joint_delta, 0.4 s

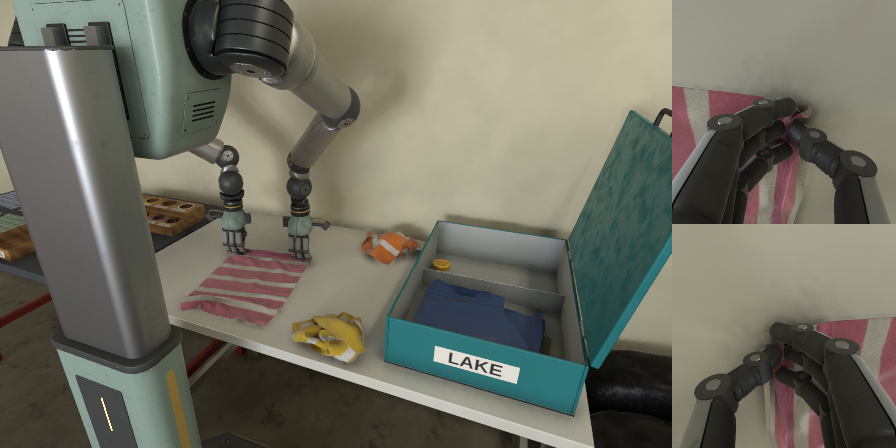R joints 68 7 -120 61 -51 -4 -42, 508 -71 19, -1 0 -100, -98 -17 1, 0, tips 0 -11 145, 23 -2 144, 0 7 147, -23 -3 145. L joints 58 25 -102 75 -57 -20 -34, 470 147 19, -1 0 -100, 99 16 -1, 0, tips 0 12 144, 23 1 145, 0 -6 146, -23 3 145. Torso joints 922. Base. Camera -529 -616 648, 85 35 -41, 38 -93 -1

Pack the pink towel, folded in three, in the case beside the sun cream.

R529515521516473504524500t500514494i500500500m500490496r500498499 L538491509484470526469499t500489495i500502499m500508497r500502499 B500500500
